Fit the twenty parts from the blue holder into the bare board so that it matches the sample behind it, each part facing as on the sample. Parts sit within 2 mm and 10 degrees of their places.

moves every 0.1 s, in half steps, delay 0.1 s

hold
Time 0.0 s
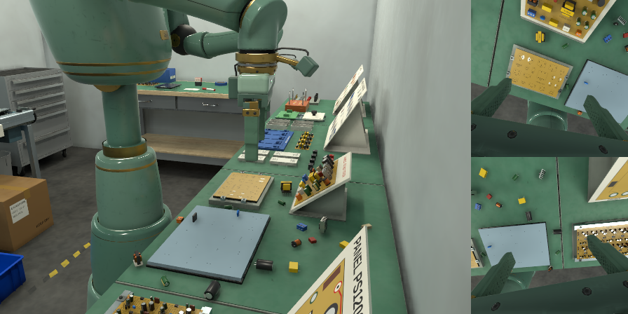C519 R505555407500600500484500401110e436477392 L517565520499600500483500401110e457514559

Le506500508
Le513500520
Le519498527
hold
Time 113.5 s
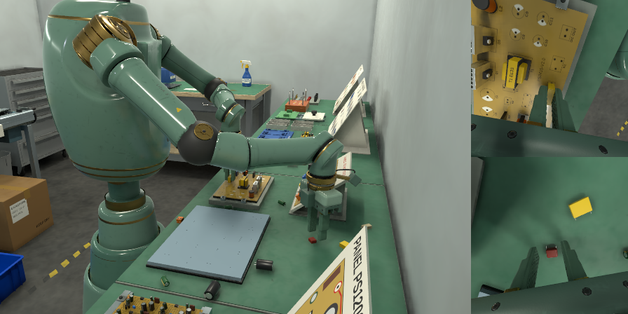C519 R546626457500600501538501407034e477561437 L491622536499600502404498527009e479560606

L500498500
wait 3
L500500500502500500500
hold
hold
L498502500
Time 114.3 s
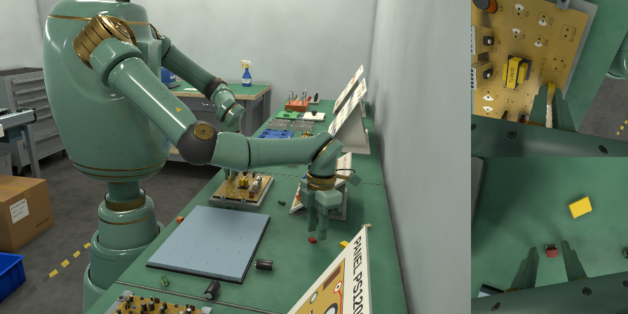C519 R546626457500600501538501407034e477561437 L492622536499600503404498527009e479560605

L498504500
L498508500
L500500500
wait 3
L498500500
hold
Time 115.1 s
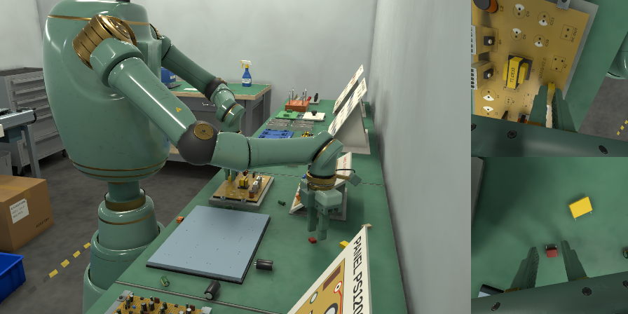C519 R546626457500600501538501407034e477561437 L492622536499600503404498527009e479560605

hold
L498498500
L498496500
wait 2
L498500500
L498502500
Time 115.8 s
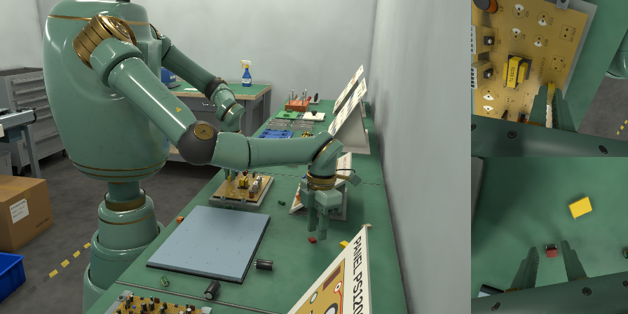C519 R546626457500600501538501407034e477561437 L492622536499600503404498527009e479560605

L500504500
L500504500
L500506500
L500508500
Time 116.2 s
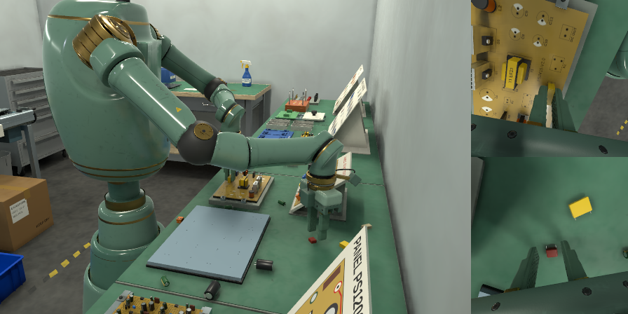C519 R546626457500600501538501407034e477561437 L491623536499600503404498527009e479560605

hold
hold
L500500500500500500508
R500502500500506500500
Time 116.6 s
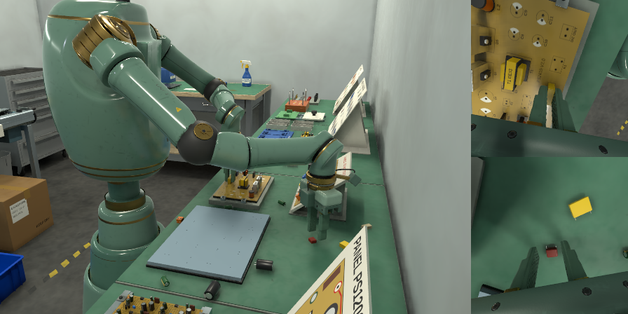C519 R546626457500600501538501407034e477561437 L491623536499600503404498527017e479560605

R500504498500510500500
R500506498500512500500 L500494500
R500506498500512500500 L500490500
R500508500 L500488500
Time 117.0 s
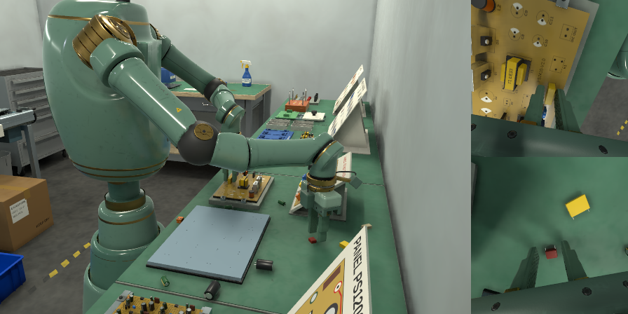C519 R546628456500600501530501405034e477561438 L492622536499600503404498527017e479560605

R500508500 L498488500
R500510500 L498488500
R500508500 L498488500
R500504500 L500486500
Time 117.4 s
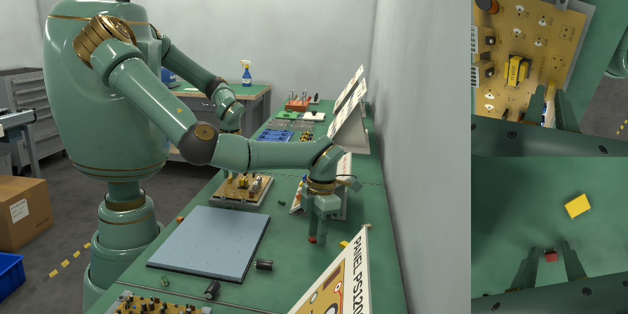C519 R546630456500600501529501404034e477561439 L491620536499600503404498528017e480559605

L500488500
R498500500 L500492500
hold
hold
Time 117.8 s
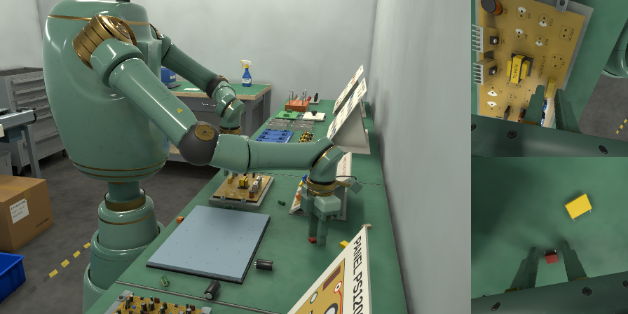C519 R546630456500600501529501404034e477562439 L492618536499600503404498527017e480558605

hold
R500498500500500500478
hold
hold
hold
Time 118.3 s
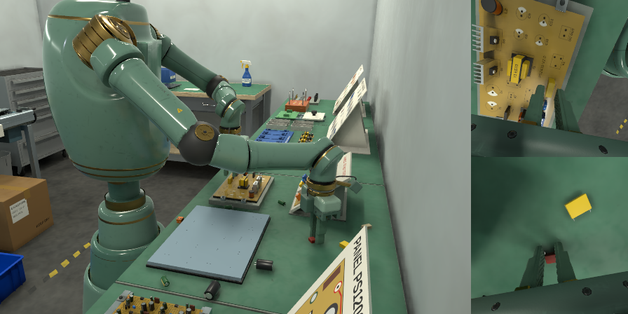C519 R546630456500600501529501404017e477561439 L492618536499600503404498527017e480558605

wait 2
R498490500500502500500 L499498496498494498504
R495480503502504500500 L500496492494484499500
R483470514508518500500 L504490481484464501500
R467466529515534503500 L505486468474442503500
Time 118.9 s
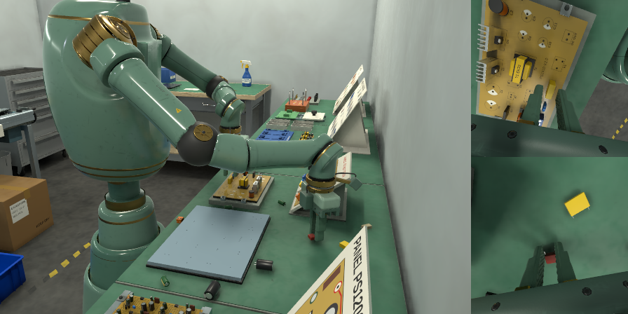C519 R545626458500600503524503403017e475562436 L492618534499600498401499515021e480558606

R445468551524558507500 L507480458467424507500
R429472568534578513500 L508478451462414512500
R417476579539588520500 L511476448459408519500
R414476584541590528500 L511476448458410525500e465536510
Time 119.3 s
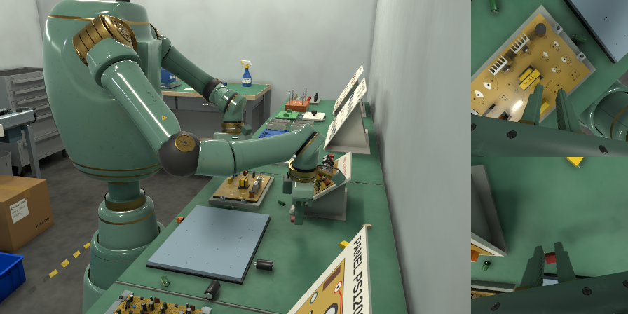C519 R532620470500597524473523407017e465566428 L494613524500596472410487457021e475563609

R412476584541590536500 L511474446458412534500e462538504
R412474584542588542500 L509474449457414540500e461538500
R412472584541584548500 L511472448457418546500
R413472582540580553500 L510472451457424548500
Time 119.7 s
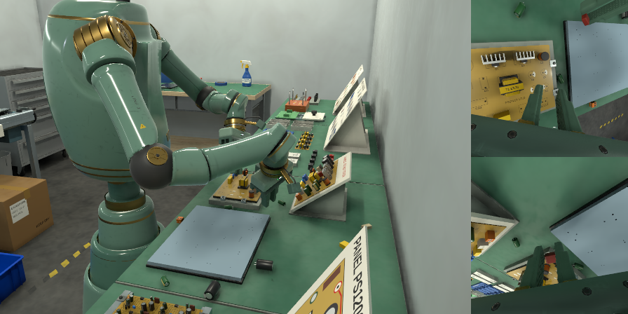C519 R514615487498586552418528450017e452569422 L497608513500584445459450424021e468570609

R422474574536570552500 L509476457465438544500
R434478563530558547500 L505482468471454537500
R454486543522538534500 L503492477482472522500
R476492522512518520500 L501502485492488510500
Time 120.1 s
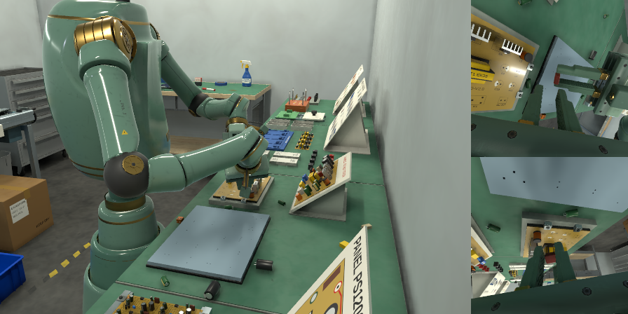C519 R501611500498572569400504493017e442572420 L498605506502571430502430429021e463575607

R491496508506506507500 L502506489
R497498503502502502500 L501504494
L500502498500500500500
L498500500
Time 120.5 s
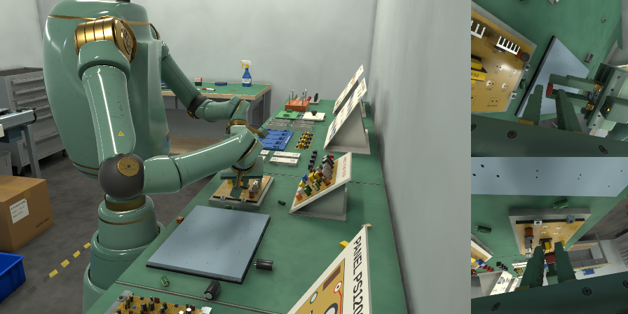C519 R500610501497570571400501496017e441572420 L498605505502571429504429429021e462576606

R500500500
hold
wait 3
L499502496502500500500
L499504494
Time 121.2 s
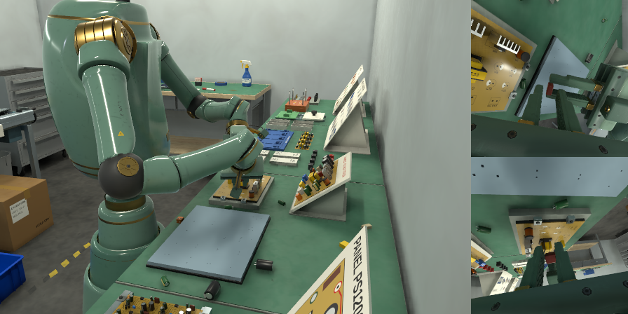C519 R500610501498570571400501496017e441572420 L498606505502571430504430429021e462576606

L498504492502500500500
L498504492502500500500
L499506494
L499506494
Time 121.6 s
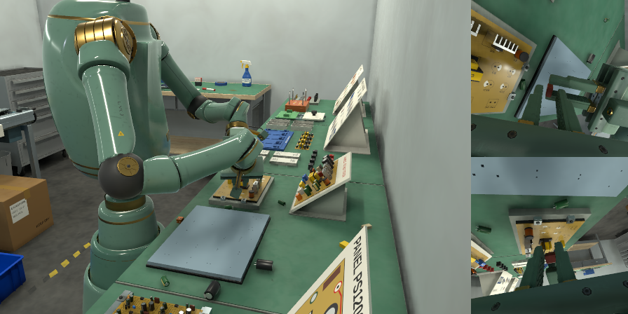C519 R500610501498570571400501496017e441572420 L498607503502572431504431428021e463576604

L501506494
L501504494
L500502498
hold
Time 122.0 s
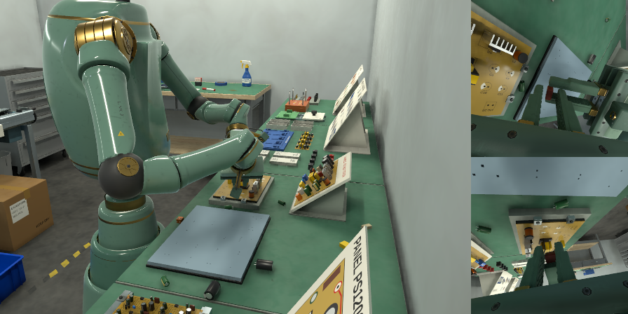C519 R500610501497570571400501496017e441572420 L498608502502572431504431428021e462576603

hold
hold
L500500500500500500479
hold
hold
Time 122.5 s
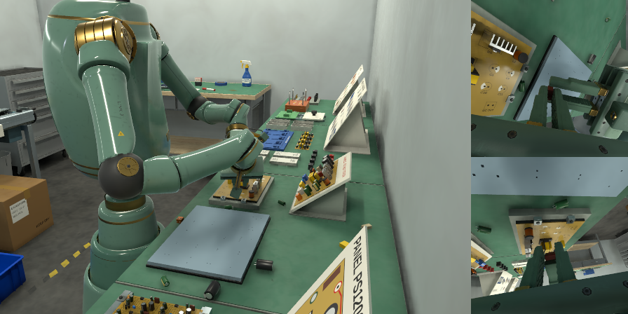C519 R500610501498570571400501496017e441572420 L498608502502572431504431428008e462576603

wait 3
R500500500500500500514
R500500500500500500512
hold
L498498500
R498498498
R499494496 L499496504502500500500
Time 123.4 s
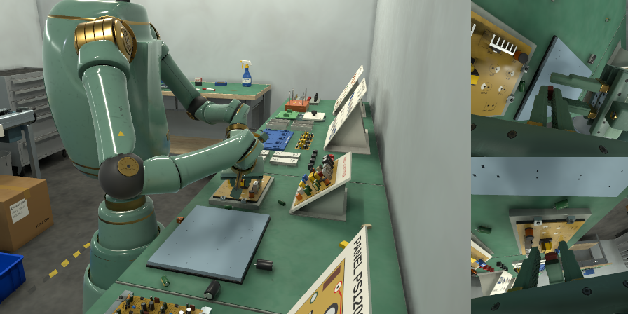C519 R500610501498570571400501496029e441572420 L498608502502572431504431428008e462576603

R498492492 L504496518510502498500
R497492486498500500500e495496495 L508496535522506495500
R488498472493498497500 L515500560539514492500
R475504448487494495500 L522506583557522490500
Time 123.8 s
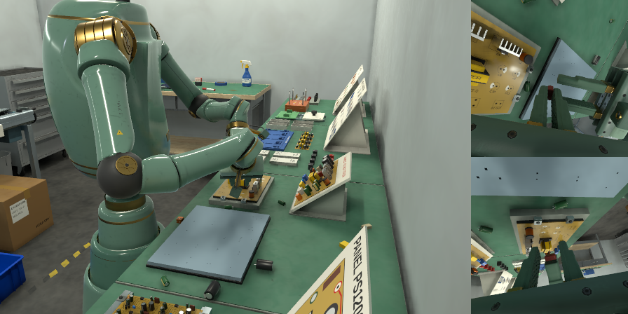C519 R499609499498571571400501496029e440570418 L499608507502579439500439421008e467572605

R458510421478492492500 L528510600572528491500
R445516397471488490500 L531510606576532494500
R438518384467486489500e445428432 L528516592567528496500
R435518379467484491500e443418436 L521526569549522500500
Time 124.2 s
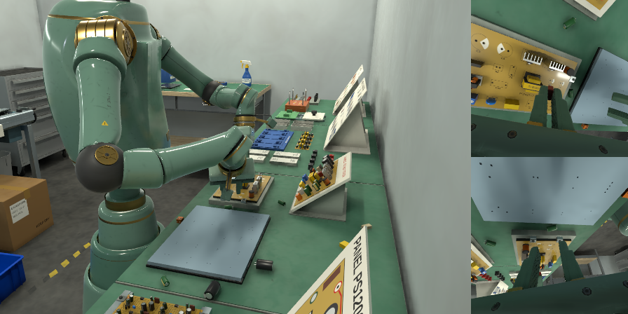C519 R490612481499582558401506489029e430558405 L505610527500598482479482404008e480558604

R435518377465484491500e451404441 L511538541531514502500
R435518377466484493500e462386445 L504546518
R442516390468484495500e488378453 L499542506
R455512415474488495500e523372464 L500522502
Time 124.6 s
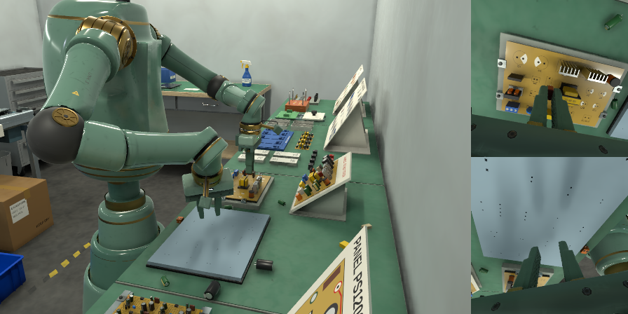C519 R477616455499593536403508477029e423536394 L507618535498600500471500404008e480559601

R465510434481490496500e579350479 L500510500
R469508441483492497500e611348501 L500506500
R466508426479490498500e587378514 L500504500
R451510404473488498500e548414516
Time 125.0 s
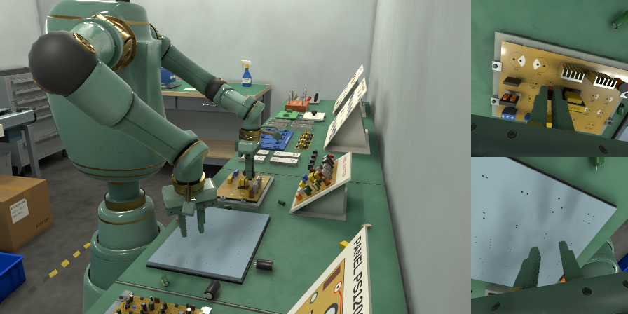C519 R469618440500598522405507469029e440507392 L507621535498600500471499404008e480560601

R446510393471486498500e514442509
R450510402475488497500e497468505
R465514432481492498500
R482522463488496501500
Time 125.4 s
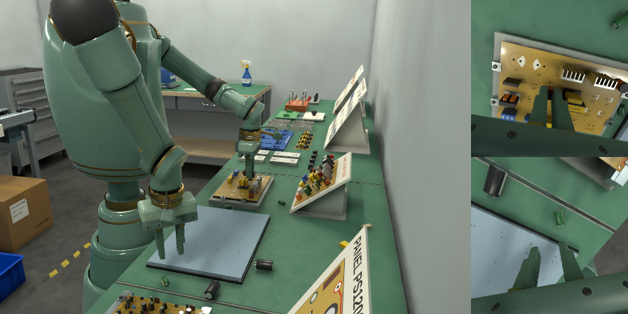C519 R459620421501600505409503459029e440499394 L507621535498600500471499404008e480560601

R493526485494498501500 L500500502
R497522497
R498514500
hold
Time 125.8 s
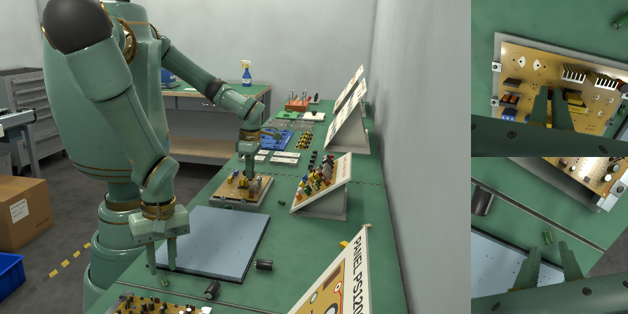C519 R458625417500600501409501458029e438505392 L507621535498600500471499404008e480560601

hold
hold
L500500500502500500500
L498502500502502500500
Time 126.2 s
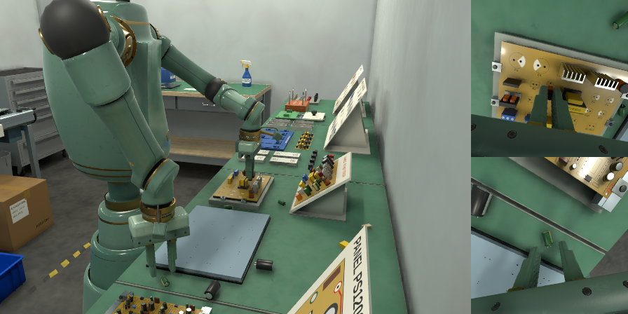C519 R458626417500600501409501458029e438505392 L507621535498600500471500404008e480560601

L498502500
L498504500
L500504500
L500504500
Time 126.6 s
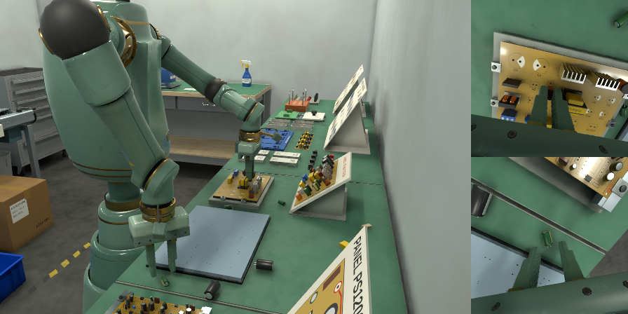C519 R458626417500600501409501458029e438505392 L507622535498600501470500405008e479560601

R500500500 L500506500
L500508500
L500500500
hold
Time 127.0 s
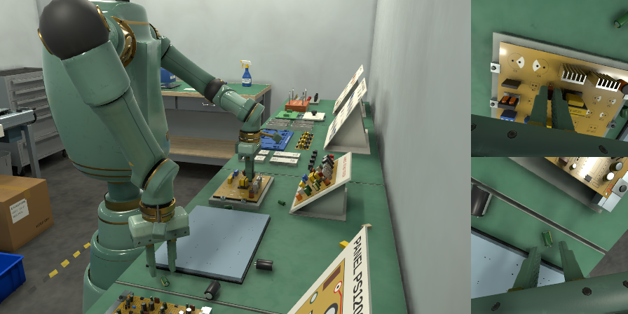C519 R458626417501600501409501458029e438505392 L507622535499600501470500405008e479560600

hold
hold
hold
hold
hold
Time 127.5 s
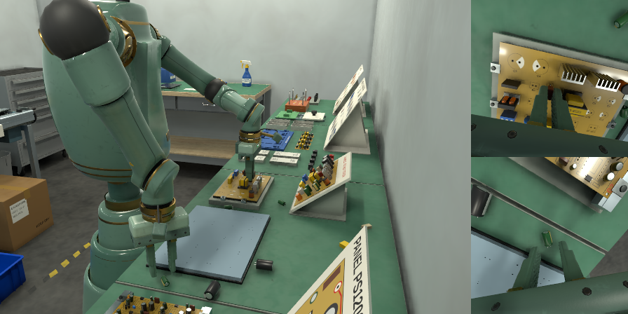C519 R458626417500600501409501458029e438505392 L507622535498600501470500405008e479560600

hold
L500500502498498500500
hold
hold
L500502500
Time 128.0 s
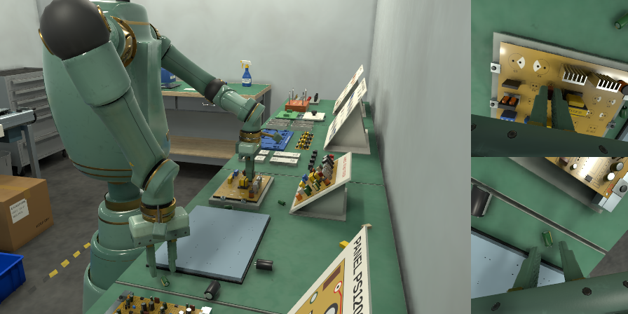C519 R458626417500600501409501458029e438505392 L507622535498600500471499404008e479561601

hold
L500504500
L500506500
hold
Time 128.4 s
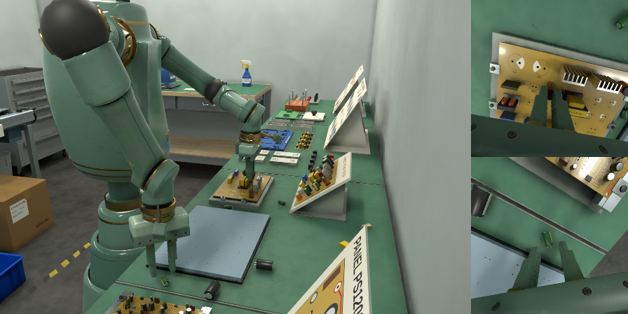C519 R458626417500600501409501458029e438505392 L507623535498600500471499404008e479561601

L500502500
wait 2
L500500500500500498514
R500502500 L500500500500500498508
R500506500 L500498500500500500500
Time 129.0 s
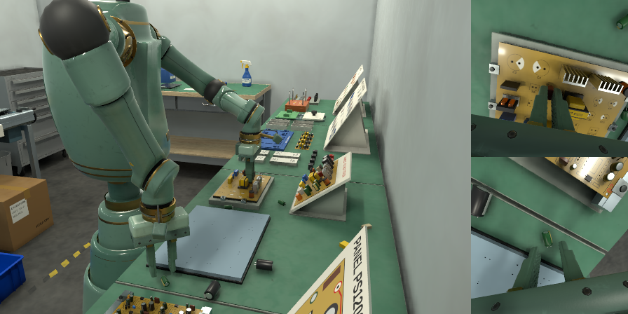C519 R458626417500600501409501458029e438505392 L507623535499600500471499404018e479561601

R500508500500502500500 L498494500
R498508500 L498488500
R500508500 L500486500
R500510502 L500488500
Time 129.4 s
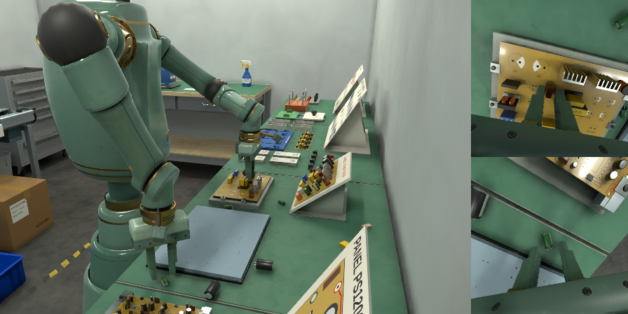C519 R458628417500600501409501459029e437508392 L507621535499600500471500404016e479560601

R500510502 L500488500
R500508500 L500490500
R500508500
R500508500
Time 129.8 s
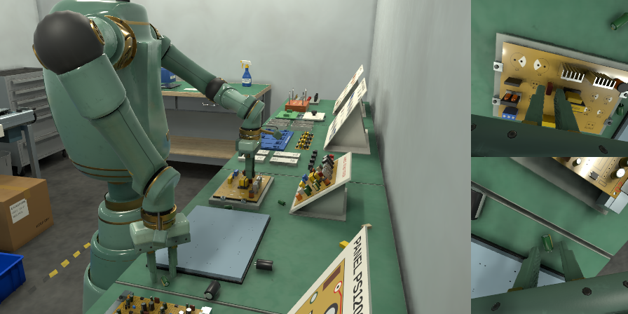C519 R458630417500600501409501459029e435510391 L507619535499600500471499404016e480559601

hold
hold
hold
R498498500500500500480
hold
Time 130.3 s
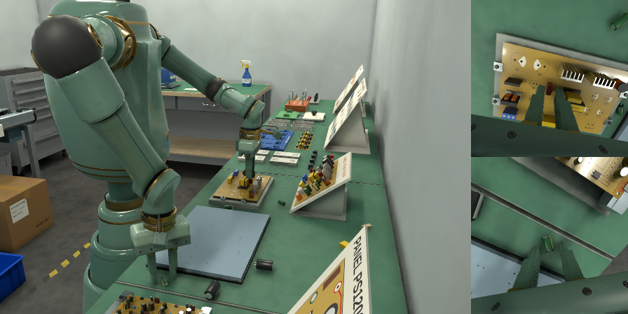C519 R458630417500600501409501459021e435511391 L507620535499600500471500404016e480559601

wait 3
R500500500500500500497
R500500500500500500497
R500500500500500500497
R500500500500500500497
R500500500500500500497
R500500500500500500497
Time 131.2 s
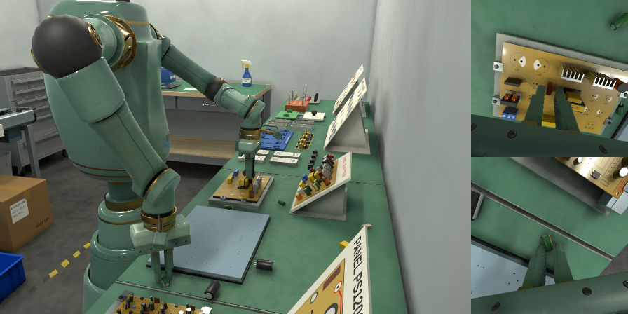C519 R458630417500600501409501459012e435511391 L507620535499600500471499404016e480559601

R500500500500500500497
R498500500500500500497
R498500500500500500497
R500500500500500500497
R500500500500500500497
R500500500500500500497
R498500500500500500497e491504498
R498498500500500500497e487502499 L498496500500500500509e500496498
R500490502500498500497e496494499 L498488500e505498503
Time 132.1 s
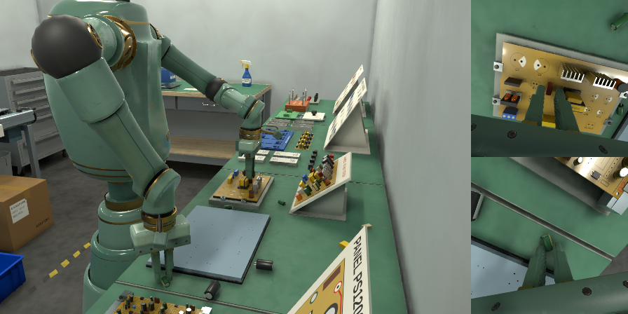C519 R458630417500600501409500459012e433512391 L508619535499600500471500404016e480559601

R503480505502496500497 L498480498498500500500
R510462520504482499505 L498470490492496500500
R517452539510464498500 L493462477482490500500
R528460566518440496500 L482464453461480500500
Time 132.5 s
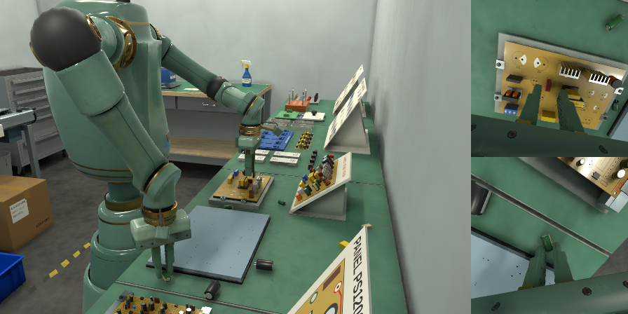C519 R459625420501600503413502451012e436505392 L507615533499600496473496404025e481558603

R538474584523424495500 L475470430444472504500
R545484597525414493500 L469468413428466509500
R548486598526410486500 L468464409425466512500
R547486596528410480500 L471466420433472512500
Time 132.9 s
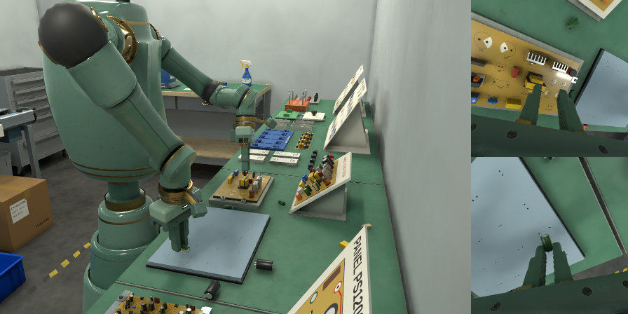C519 R468619438499598518452516414012e434514391 L502608518500590456494456410025e471568608

R547486594528412476500e434648514 L479474439447480511500
R547486596527412472500 L490488461469488507500
R550486602528412467500 L495500478484494503500
R550488600527416464500 L500506490
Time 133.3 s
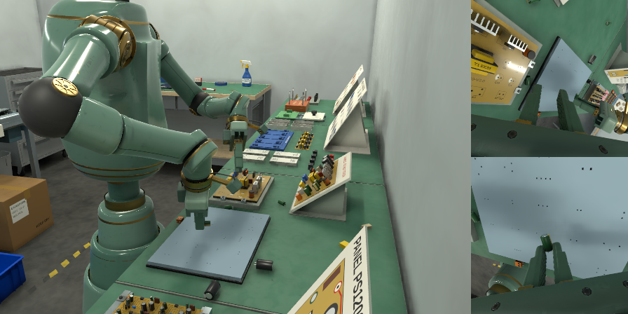C519 R477616458499593537517536408012e426542396 L498603507502572431508431428025e463574608

R549486596528418459500 L499504494
R547484594527420455500
R547484596529422453500e535580558
R547486596528424449500 L500500500
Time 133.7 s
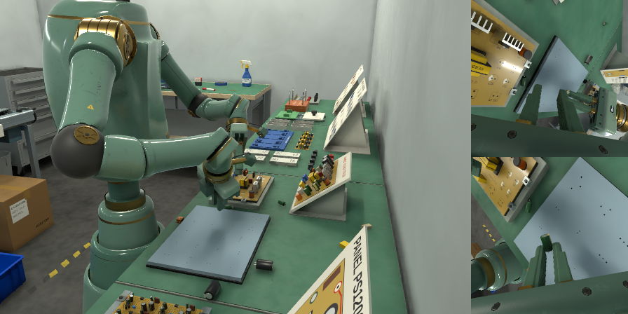C519 R488613478498584554574537444012e432560407 L498604506502571430509430429025e463575607

R547486594528430447500
R542486583524440448500
R535488568521450455500
R522492544514468470500
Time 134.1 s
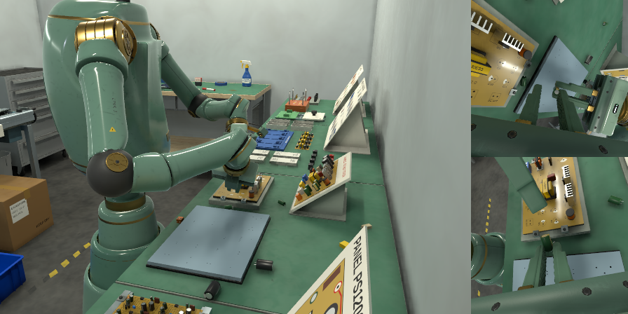C519 R497611497498574568599510493012e440571419 L498604506502571430509430429025e463575607

R511496522507484484500
R504498507
hold
hold
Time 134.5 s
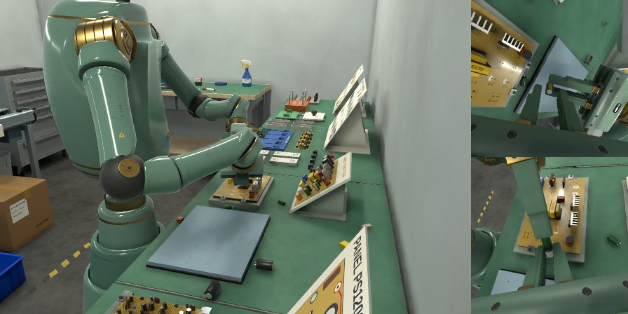C519 R500610502497570571600499504012e441573421 L498604506502571430509430429025e463575607

hold
hold
hold
R500500498
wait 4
L500502498498500500500
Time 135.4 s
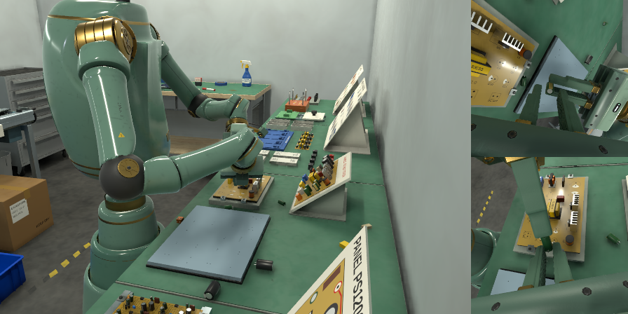C519 R500610502497571571600500504012e441573421 L498604506502571430509430429025e463575607

L501504494
L500504492498498500500
L498506492
L499506494
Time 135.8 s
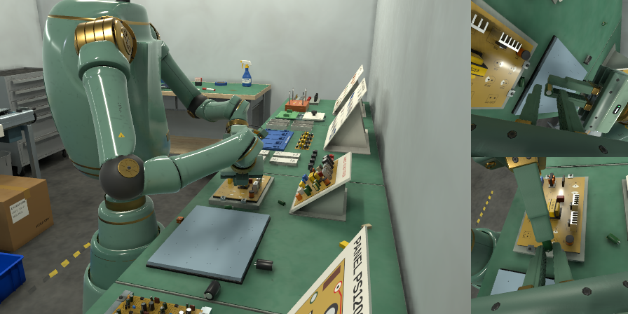C519 R500610502497571571600500504012e441573421 L498605504502570429510429430025e462576606

L499506496
L501506496
L499506494
L499504494
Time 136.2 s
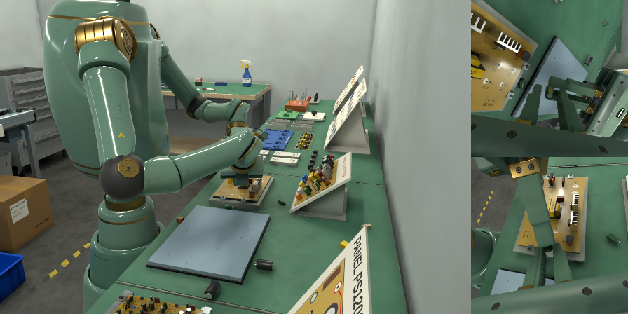C519 R500610502497571571600500504012e441573421 L498607503502570429510429430025e462576605

L499502496
hold
hold
L500500500500500500483
hold
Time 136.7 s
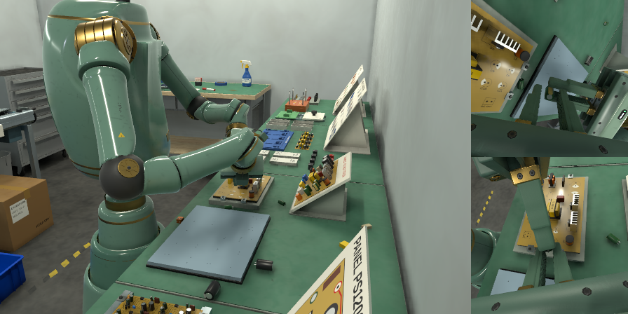C519 R500610502497571571600500504012e441573421 L498607503502570429510429430025e462576604

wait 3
L500498500500500500496
hold
hold
R498500500500500500526
hold
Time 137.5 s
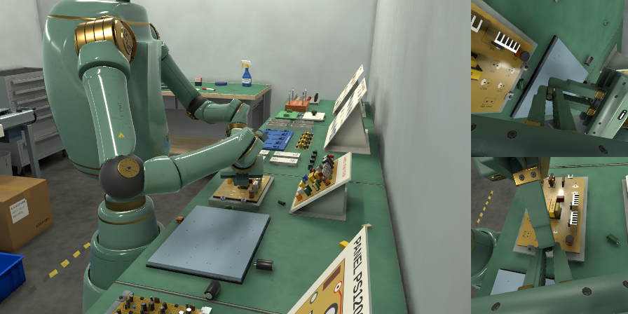C519 R500610502497571571600500504014e441573421 L498607503502570429510429430012e462576604

hold
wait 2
R500496498
R501494494 L499498504
R501492477495506507500 L500496508505508493500
